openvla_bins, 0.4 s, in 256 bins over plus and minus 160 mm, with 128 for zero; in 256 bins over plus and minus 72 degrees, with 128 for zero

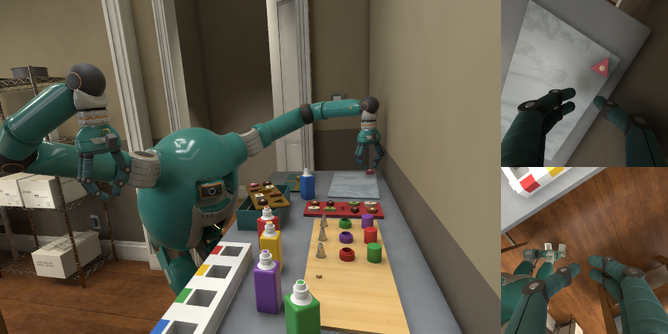R -311 54 663, 9 97 23, -65 23 -72, 12, tips 0 -15 145, 12 14 146, -12 14 147. L 477 -8 1209, 9 97 22, 99 -11 11, 26, tips 0 22 146, 12 -21 147, -12 -21 147. Base. Camera 378, -9 -97 -23

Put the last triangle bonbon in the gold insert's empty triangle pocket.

128 128 128 128 128 128 23 128 128 128 128 128 128 128 128 128 144 118 162 128 123 127 53 128 128 128 128 128 128 128 128 128 128 128 128
